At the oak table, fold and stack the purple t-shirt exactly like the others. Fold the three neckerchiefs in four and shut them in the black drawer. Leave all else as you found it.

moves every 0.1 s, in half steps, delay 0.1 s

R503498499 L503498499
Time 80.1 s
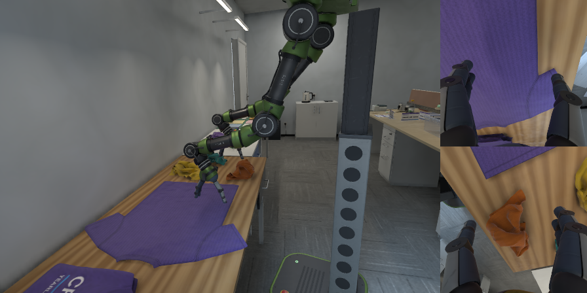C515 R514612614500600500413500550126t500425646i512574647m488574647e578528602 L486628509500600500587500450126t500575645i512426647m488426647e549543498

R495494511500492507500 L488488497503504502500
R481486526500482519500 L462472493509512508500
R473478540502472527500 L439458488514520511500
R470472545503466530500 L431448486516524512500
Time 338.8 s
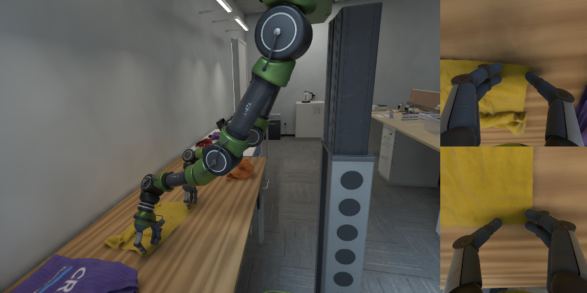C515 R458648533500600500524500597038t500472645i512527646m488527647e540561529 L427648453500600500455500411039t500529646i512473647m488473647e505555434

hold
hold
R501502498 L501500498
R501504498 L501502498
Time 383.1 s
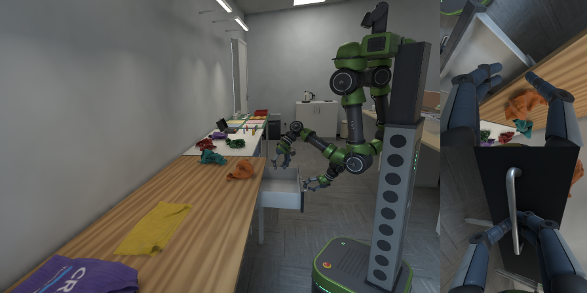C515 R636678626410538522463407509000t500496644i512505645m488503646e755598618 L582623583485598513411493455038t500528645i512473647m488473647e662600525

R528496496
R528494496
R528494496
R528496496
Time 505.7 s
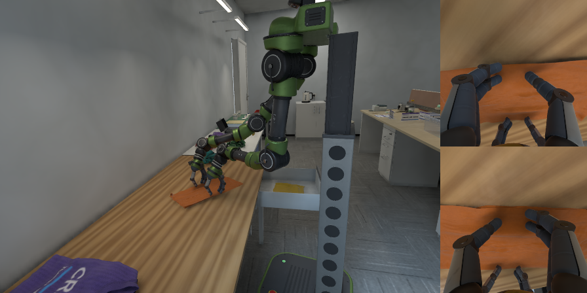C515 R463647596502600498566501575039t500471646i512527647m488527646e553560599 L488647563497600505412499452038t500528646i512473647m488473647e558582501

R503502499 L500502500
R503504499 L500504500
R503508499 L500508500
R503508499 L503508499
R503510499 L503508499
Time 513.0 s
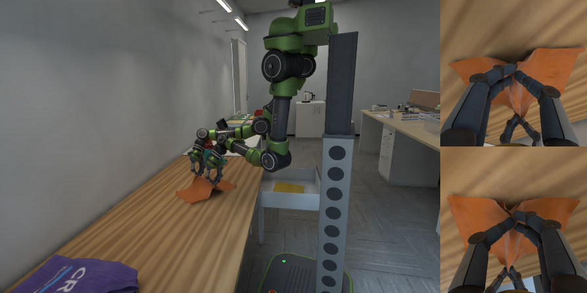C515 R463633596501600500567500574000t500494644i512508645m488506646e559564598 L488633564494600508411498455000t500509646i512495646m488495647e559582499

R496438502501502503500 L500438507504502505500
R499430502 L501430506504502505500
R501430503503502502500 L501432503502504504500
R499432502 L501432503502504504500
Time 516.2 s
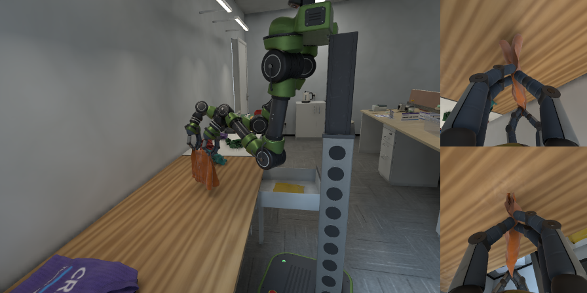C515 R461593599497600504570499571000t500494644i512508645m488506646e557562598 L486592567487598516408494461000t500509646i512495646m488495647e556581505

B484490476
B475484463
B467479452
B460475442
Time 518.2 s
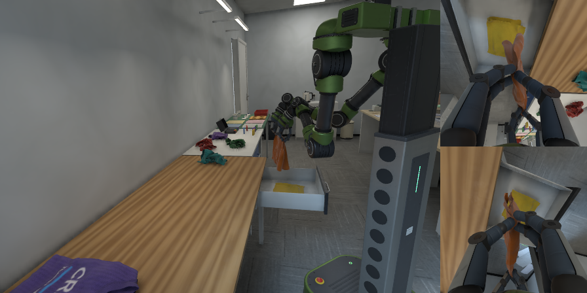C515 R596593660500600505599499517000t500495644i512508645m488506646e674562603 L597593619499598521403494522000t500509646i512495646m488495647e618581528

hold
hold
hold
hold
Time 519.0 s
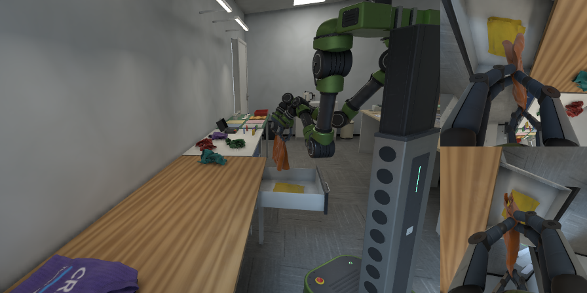C515 R596592659500600505599499517000t500495644i512508645m488506646e674562602 L598592619498598521403494522000t500509646i512495646m488495647e618581528

hold
hold
hold
hold
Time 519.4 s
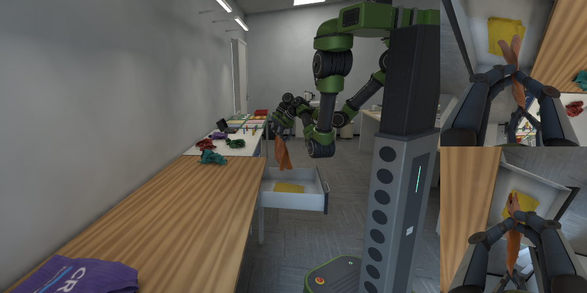C515 R597592659500600505599499517000t500495644i512508645m488506646e674562602 L598592619498598521403494522000t500509646i512495646m488495647e618581528

R497512498500504500500 L489514498498504499500
R491528499497508501500 L476528497496508500500
R488540500496512500500 L467540496496512500500
R487542499494514501500 L464542497494512501500
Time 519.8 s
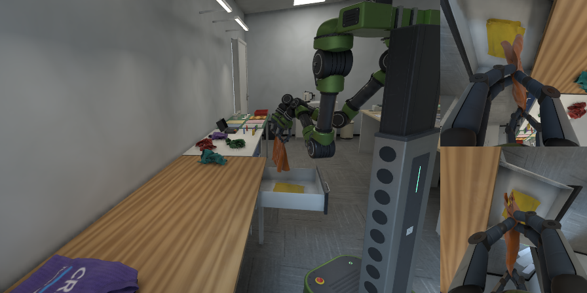C515 R595596659500600503599500513000t500495644i512508645m488506646e674562602 L595596619499598519403495525000t500509646i512495646m488495647e618581526

R488542497496514502500 L464544497494512501500
R488542497496512502500 L465542499494512501500
R488542497497512501500 L465542499496512500500
R488542497496514500500 L465542499496512500500
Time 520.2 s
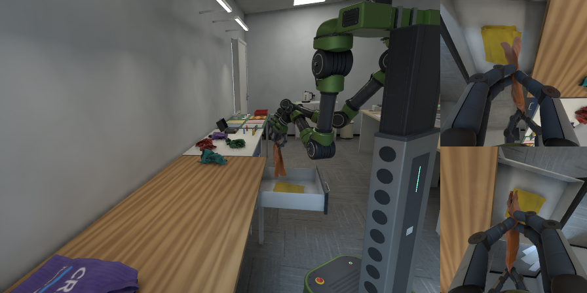C515 R593604659499600501600500505000t500495644i512508645m488506646e674562602 L589604619501599516406495533000t500509646i512495646m488495647e617581525

R488542497496514500500 L463544498494512499500
R488544497496514502500 L463544498493514500500
R486542496496512502500 L465542499494514501500
R486542496497512501500 L467542501494512501500
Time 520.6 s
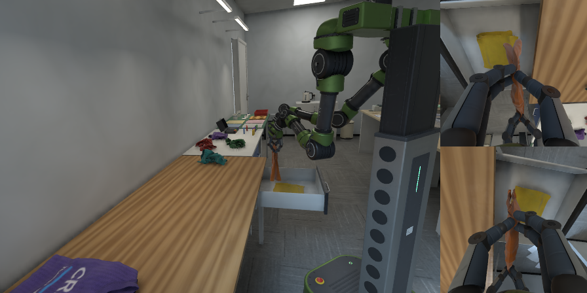C515 R590612659499600498600501497000t500495644i512508645m488506646e673562602 L582612619502599512408497540000t500509646i512495646m488495647e616581524

R488542497497508501500 L474544500497508501500
R488546500 L480546502
R487548502 L485548502
R487548502 L487548502
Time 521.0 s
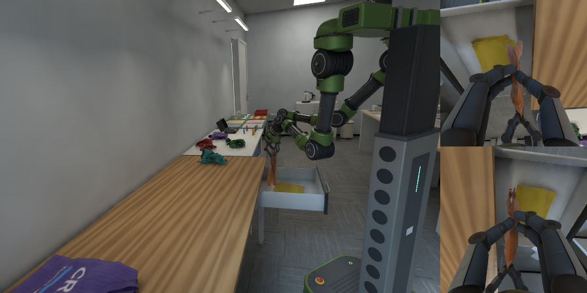C515 R588620659499600497600501494000t500495644i512508645m488506646e671561602 L578620619503599510410498543000t500509646i512495646m488495647e615581524

R487546502 L487548502
R487546502 L487548502
R487546502 L487548502
R489546503 L487544502
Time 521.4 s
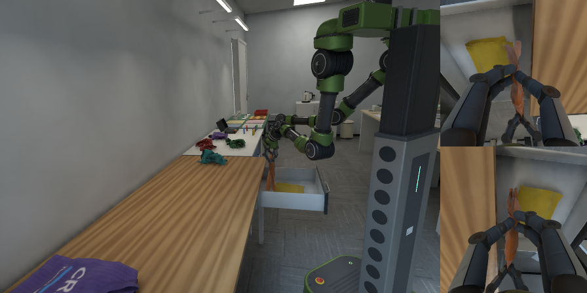C515 R585628659499600497600501494000t500495644i512508645m488506646e668557604 L576628620503599510410498543000t500509646i512495646m488495647e615581524

R494532501 L492530502
hold
R501502498
hold
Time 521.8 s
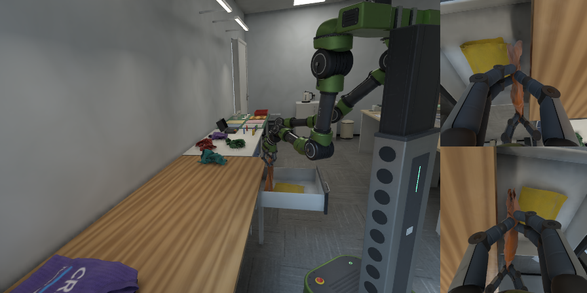C515 R584632660499600497600501494000t500495644i512508645m488506646e666555606 L574632620503599510410498543000t500509646i512495646m488495647e615581524

L502498497
hold
hold
hold
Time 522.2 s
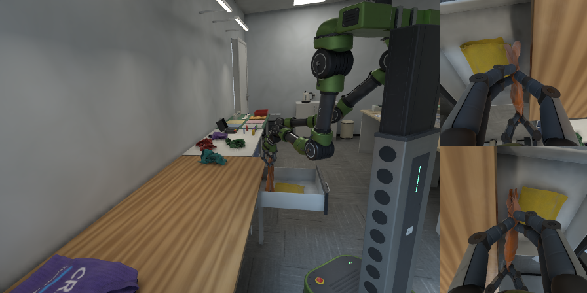C515 R584632660499600497600501494000t500495644i512508645m488506646e666555605 L574632620502599510410498543000t500509646i512495646m488495647e615581524

hold
hold
hold
hold
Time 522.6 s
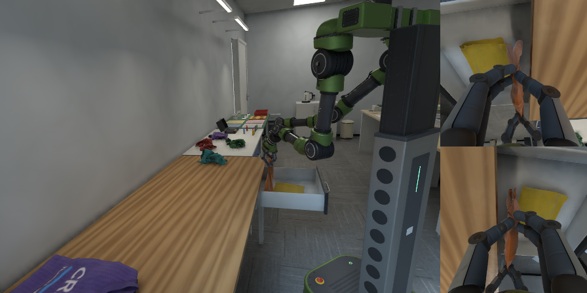C515 R584632660499600497600501494000t500495644i512508645m488506646e666555605 L574632620502599510410498543000t500509646i512495646m488495647e615581524

hold
hold
hold
R503518499500502500500 L503518499
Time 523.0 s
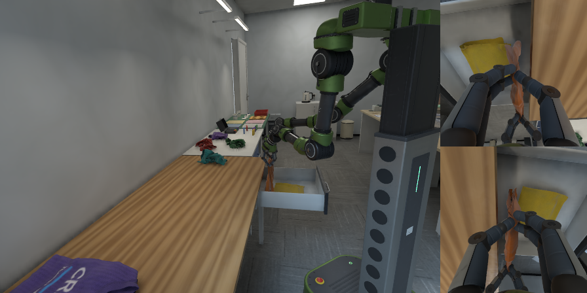C515 R584632660499600497600501494000t500495644i512508645m488506646e666555605 L574632620502599510410498543000t500509646i512495646m488495647e615581524

R503536499 L504538500
R514542497 L514546497501500503500
R528538494501500503500 L525540494
R537532490501500506500 L537532490501500506500
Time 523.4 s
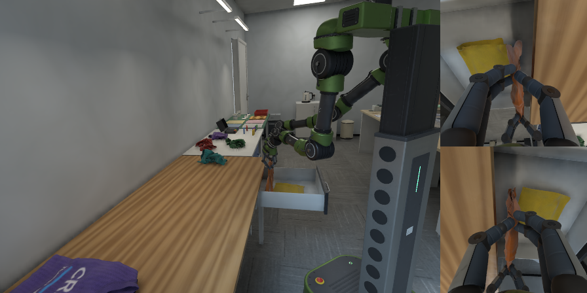C515 R585639660499600497600501493000t500495644i512508645m488506646e666555606 L576639620502599510410497543000t500509646i512495646m488495647e615582523

R542530489503500507500 L540528489501500506500
R542528489503500507500 L542528489501500506500
R542530489501500506500 L540530489501500506500
R542532489501500506500 L541534490501500506500
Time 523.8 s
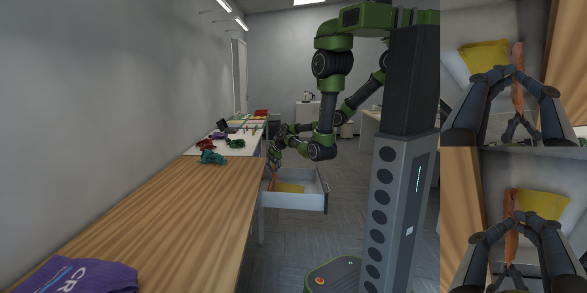C515 R592644658495600498600505493000t500495644i512508645m488506646e673562602 L582644618498599511410494543000t500509646i512495646m488495647e617582520

R542534489501500506500 L544536490503500507500
R545538488501500506500 L545538488503500507500
R546538486501500506500 L546538486503500507500
R548538487502500508500 L546538486501500506500
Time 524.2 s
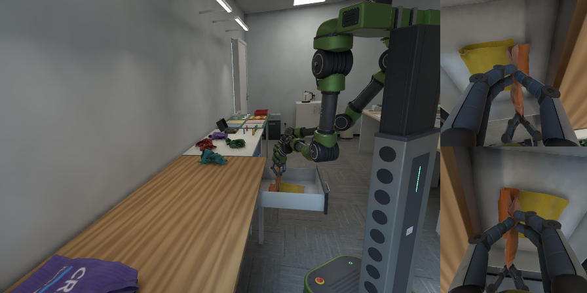C515 R599650656492600498599508493000t500495644i512508645m488506646e680567598 L590651616494599512410490543000t500509646i512495646m488495647e618582517

R547538489 L545538488501500506500
R545538488503500507500 L545538488501500506500
R545538488501500506500 L545538488501500506500
R545538488501500506500 L545538488501500506500
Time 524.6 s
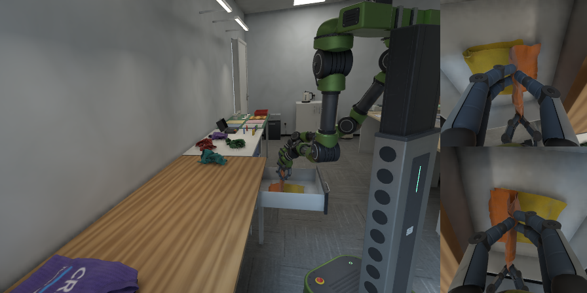C515 R607657654488599500599512493000t500495644i512508645m488506646e686571595 L597657614491599513411486543000t500509646i512495646m488495647e619582516

R545538488501500506500 L545538488501500506500
R545538488503500507500 L545538488501500506500
R545538488502500508500 L545538488501500506500
R545538488 L545538488503500507500
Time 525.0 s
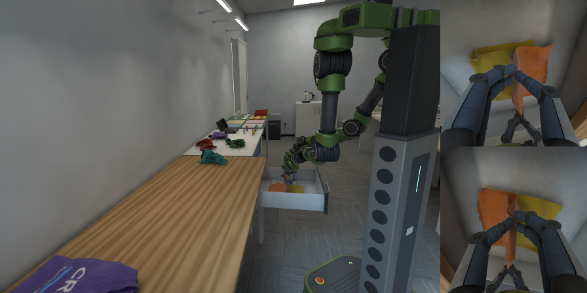C515 R614664652484599501599516494000t500495644i512508645m488506646e692574592 L605664613487598514411483543000t500509646i512495646m488495647e619582517

R545538488501500506500 L545538488503500507500
R545538488501500506500 L545538488501500506500
R545538488503500507500 L545538488501500506500
R546540486503502507500 L545540488501500506500
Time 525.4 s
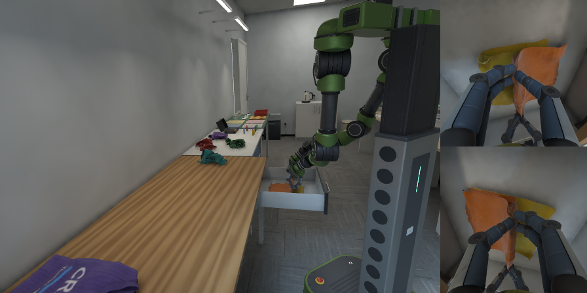C515 R622671651481598501598519494000t500495644i512508645m488506646e696576589 L612671611484598515412479543000t500509646i512495646m488495647e620582519

R545538488503500507500 L545540488501500506500
R545538488500500507500 L545538488501500506500
R542536489501500506500 L541536488501500506500
R531526491 L530524490
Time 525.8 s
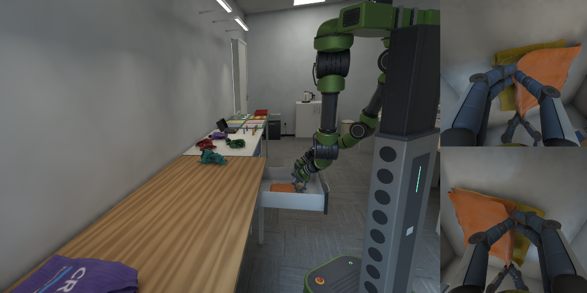C515 R629677649477597502597523494000t500495644i512508645m488506646e699577588 L620678609480597516413475542000t500509646i512495646m488495647e623581524

L516512493
hold
R501498498500500500500 L501500498
hold
hold
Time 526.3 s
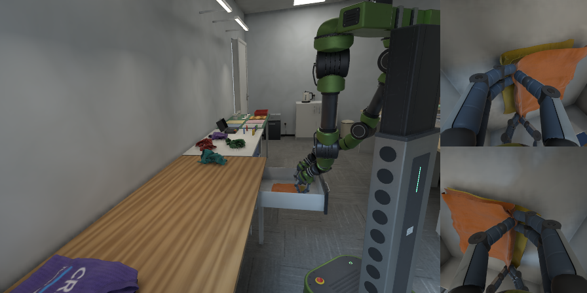C515 R631679648476597503597524494000t500495644i512508645m488506646e700577588 L622679608479597516413475542000t500509646i512495646m488495647e624581525

hold
R507502497501500503500 L507502497501500503500
R512506496501500506500 L512506496501500506500
R516510493500500507500 L518508494503502507500
R517510496501500506500 L518508494501502506500
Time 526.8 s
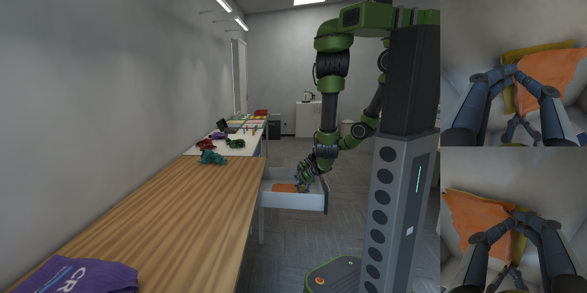C515 R632680648474597503596526494000t500495644i512508645m488506646e701578587 L623680608478596516414473542000t500509646i512495646m488495647e625581527

R512506496 L512506496
R507502497501500503500 L506502499501500503500
L501500498
hold
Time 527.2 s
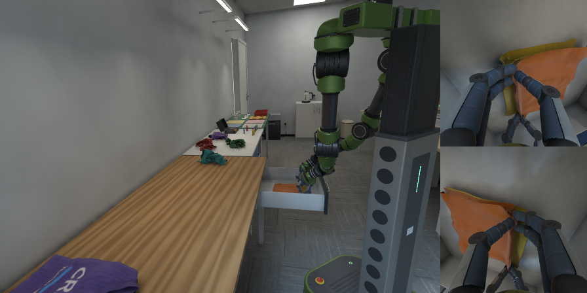C515 R634681647472596503596528494000t500495644i512508645m488506646e701578587 L624681608476595517414471543000t500509646i512495646m488495647e626581528

hold
R503498499i500486493 L504500498t500476487i500516492m500519490
R507498497501498498500t500512493i500492496m500489494 L507498497499500497500t500484491i500509495m500511493
R509496496t500496499i500504500m500504499 L509498496t500500497i500495499m500495498
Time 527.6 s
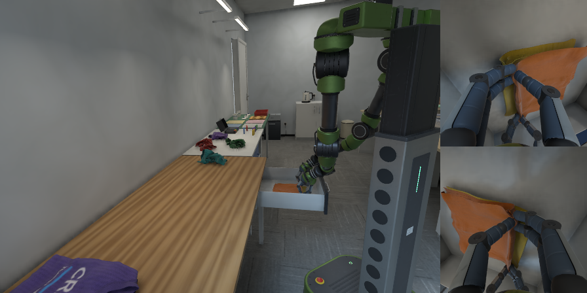C515 R635681647472596503596528494000t500495644i512508645m488506646e702578587 L625681608476595517414471543000t500509645i512495646m488495647e626581528

R509496496t500485501i500512501m500514500 L510498495t500512500i500485501m500485500
R509496496499500497500t500482502i500514502m500515501 L510498495t500515501i500483501m500483500
R510498495i500510501 L509496496499500497500m500487501
R510496495499500497500t500495500 L509496496t500505500i500495500m500495500
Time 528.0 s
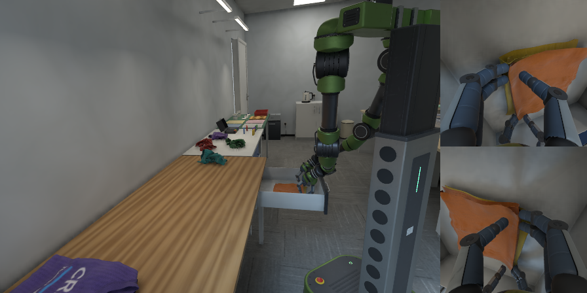C515 R636681647473596503596527495024t500478645i512520647m488520647e703578586 L627681607477596517414472543024t500521645i512480646m488480646e626581528

R510496495t500499500i500501500m500501500 L509496496499498497500t500501500
R512496496500500496500 L512498496500498496500
R514496497500500493500 L515496495500500493500
R515496495498500492500 L516496493498500492500
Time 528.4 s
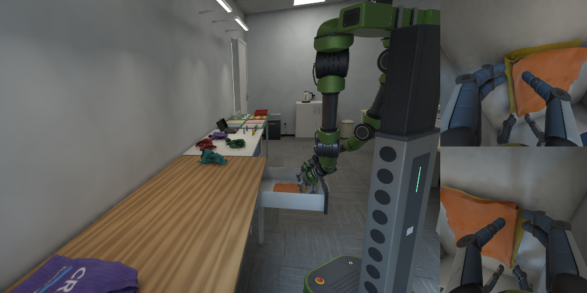C515 R638680647476597503597525495027t500477645i512521647m488521647e704579584 L629681607479596516413474542027t500523645i512479646m488479646e626581527

R516496493496500491500 L516496493496500491500
R516496493496500491500 L516496493496500491500
R515496495499500490500 L515496495498500492500
R511496497500500493500 L511496497500500493500
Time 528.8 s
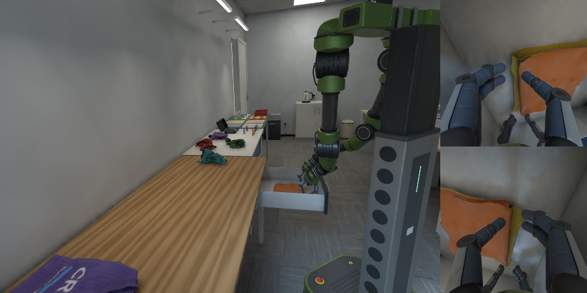C515 R641680646481598501598519494027t500477645i512521647m488521647e705579583 L631680606484598514412480543027t500523645i512479646m488479646e625581525

hold
hold
hold
hold
R499478502t500494500i500506500m500506500 L498478496498500499500t500506500i500494500m500494500
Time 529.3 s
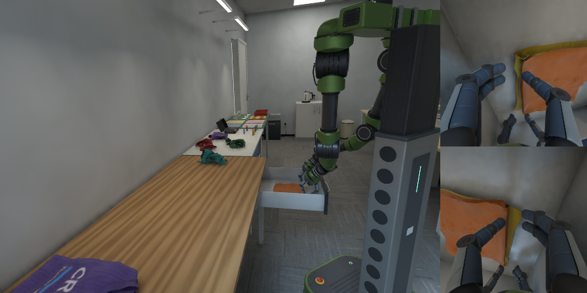C515 R642680646483598501598517494027t500477645i512521647m488521647e705580582 L632680606486598514412481543027t500523645i512479646m488479646e625581525

R496456502499500497500 L494458494499500497500
R494440501498500496500 L493442496498500496500
R491436499497500493500 L489436495499500494500
R476430504497500493500 L476430504499500494500
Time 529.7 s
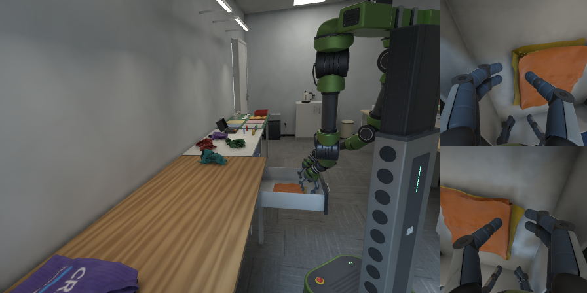C515 R641672646485599500599515494038t500472645i512527647m488527647e707580579 L631672606488598513411484543038t500528645i512473646m488473646e622582519

R459424510498500492500 L458426507498500492500
R448422512498500492500 L448424512498500492500
R442420513498500492500 L442422513498500492500
R440420512498500492500 L440420512498500492500
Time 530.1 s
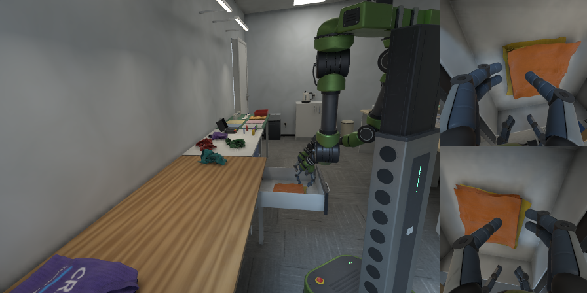C515 R633659648489599499599511494039t500471645i512527647m488527647e704580580 L624659607493599512410489543038t500528645i512473646m488473646e619582513

R440420512499500490500 L440420512498500492500
R442420511499500490500 L442420511498500492500
R442418513498500492500 L442420513498500492500
R442418513496500491500 L442420513498500492500
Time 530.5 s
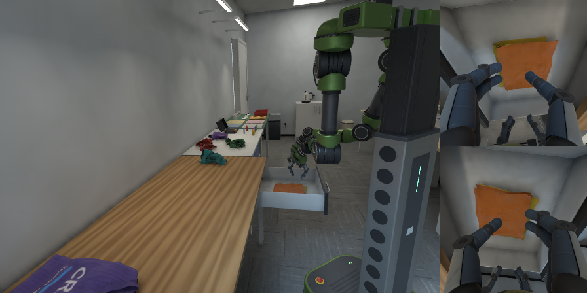C515 R623645651495600498600505494039t500471645i512527647m488527647e698578585 L614645610499599511410494543038t500528645i512473646m488473646e618582511

R445424513496500491500 L445424513498500492500
R461446506 L461446509
hold
hold
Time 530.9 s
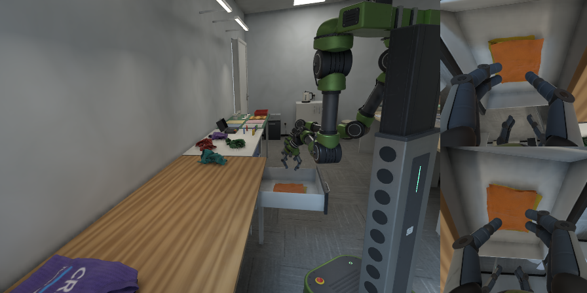C515 R616635652499600496600500494039t500471645i512527647m488527647e692575589 L606636612503599510410498543038t500528645i512473646m488473646e619582512

hold
hold
hold
R521494511502500501500 L496490502506498499500
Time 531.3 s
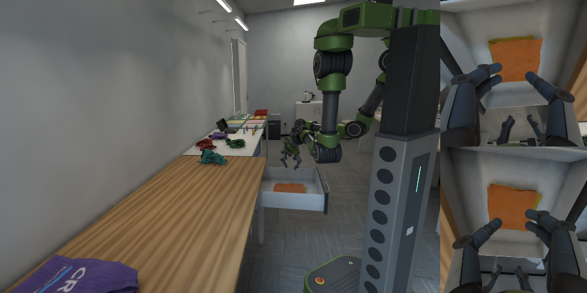C515 R616635652499600496600501494039t500471645i512527647m488527647e692575589 L606635612502599510410498543038t500528645i512473646m488473646e619582512

R544486520503498502500 L493478507511496497500
R560482528 L491470511515494495500
R565480528503496502500 L490466513515494495500
R566480530505496503500 L489466514515492495500
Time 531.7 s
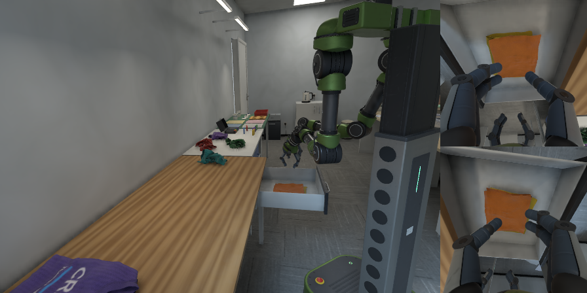C515 R624633657498600498600502495039t500471645i512527647m488527647e696576588 L605631614504598517409497541038t500528645i512473646m488473646e619582511

R566482530505496503500 L489468514515492495500
R566482530503496502500 L489468514517492496500
R564480530503496502500 L490468513517494496500
R565480528503496502500 L490468513517494496500
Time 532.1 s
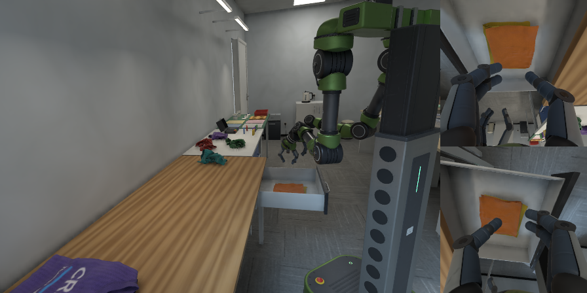C515 R635630662496600500600504498039t500471645i512527647m488527647e701578588 L603626616506596526407496536038t500528645i512473646m488473646e619582510

R565482528503496502500 L490468513515492495500
R565480528503496502500 L490468513515492495500
R565480531503496502500 L490468513515492495500
R565480531503496502500 L490468513515494495500
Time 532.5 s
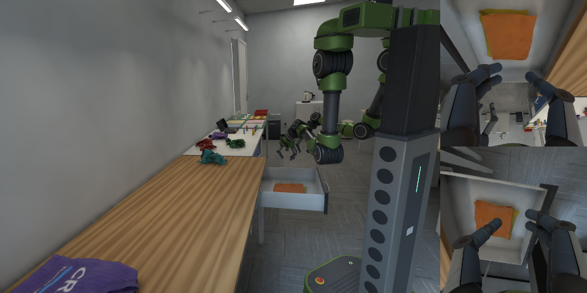C515 R646627667494600502600506500039t500471645i512527647m488527647e704578588 L601621619508593535405496532038t500528645i512473646m488473646e619582509

R564480530505496503500 L490468513515494495500
R565482528 L490468513517494496500
R565480528503496502500 L490466513517492496500
R566480530503496502500 L490468513517492496500
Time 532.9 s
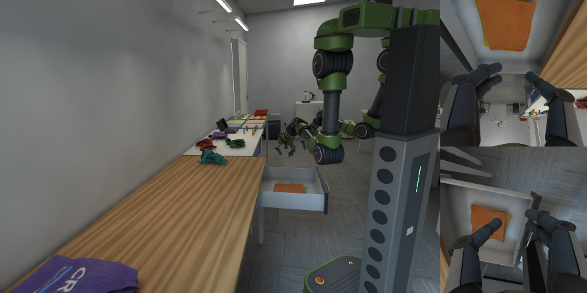C515 R657624672493600504600507502039t500471645i512527647m488527647e707578589 L599615622509590543404496528038t500528645i512473646m488473646e619582508

R564480530503496502500 L489466514515492495500
R565482528504496500500 L489468514515494495500
R565482528504496500500 L489468514515494495500
R565480528505496503500 L490468513517494496500
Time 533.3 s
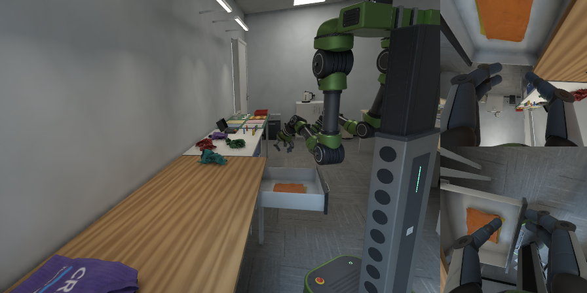C515 R669621678491599506600508505039t500471645i512527647m488527647e710578591 L597610625509585551403497523038t500528645i512473646m488473646e619582508

R565480528505496503500 L490468513517492496500
R565480528503496502500 L488468511517492496500
R560482528503496502500 L488470511515492495500
R544486520 L493478507
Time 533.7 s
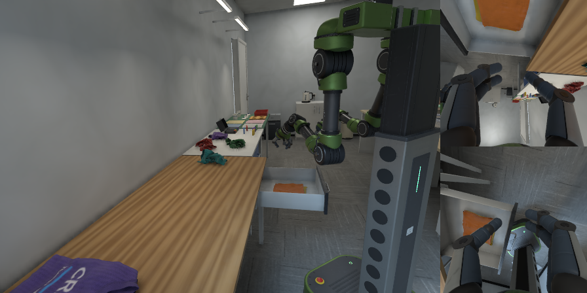C515 R679617683489599509599510508039t500471645i512527647m488527647e713577595 L595604627509580559402497519038t500528645i512473646m488473646e619582508

hold
hold
L499498497
hold
hold
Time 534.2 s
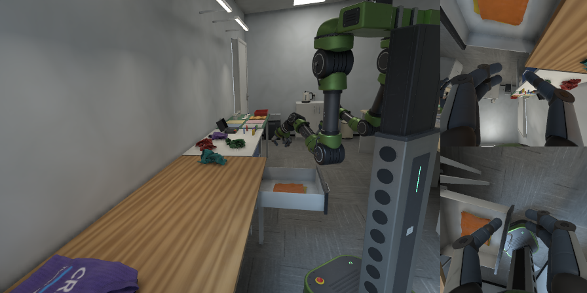C515 R682617684489599509599511508039t500471645i512527647m488527647e714576596 L595603628509579561402498518038t500528645i512473646m488473646e619582508

B502501502
B507505506
B515511512
B524518519
B531523526
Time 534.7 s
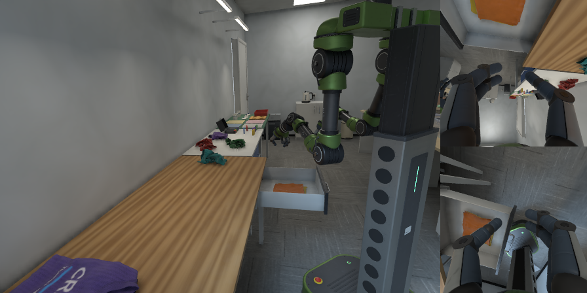C515 R675617687488599509599511511039t500471645i512527647m488527647e704576600 L589602628507579561401497515038t500528645i512473646m488473646e613582510

B537528531
B543533535
B548537539
B551539543
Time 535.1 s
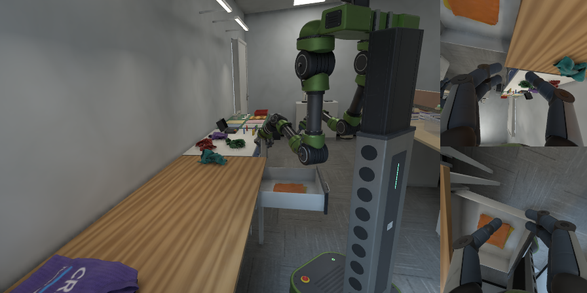C515 R638617695488599507597511520039t500471645i512527647m488527647e675576612 L558603628501579562400497505038t500528645i512473646m488473646e594582512

B553541545
B554542546
B554542546
B553541545
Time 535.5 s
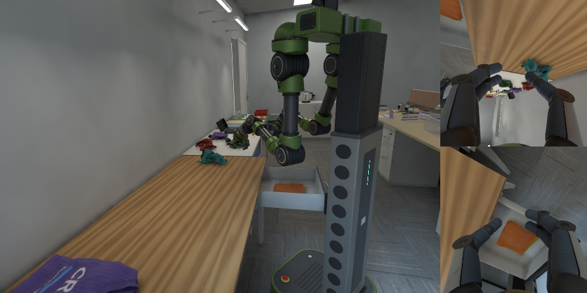C515 R588617699487599506594510533039t500471645i512527647m488527647e636576622 L518603623493579561400498492038t500528645i512473646m488473646e568582512

B551540543
B547537540
B543533536
B537528531
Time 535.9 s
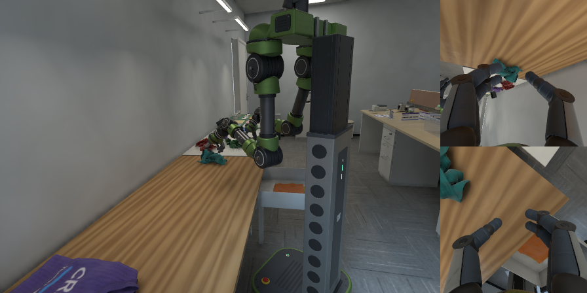C515 R540617697487599504589510545039t500471645i512527647m488527647e599576627 L481603612486579560402498479038t500528645i512473646m488473646e546582509

B531523526
B524518520
B517512514
B508506507
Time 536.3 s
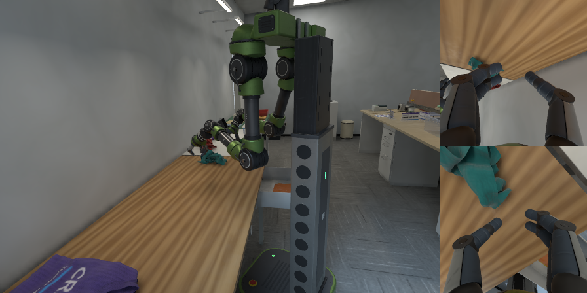C515 R514617693486599503585510551039t500471645i512527647m488527647e580576627 L460603604481579559404498472038t500528645i512473646m488473646e535582507

hold
hold
hold
hold
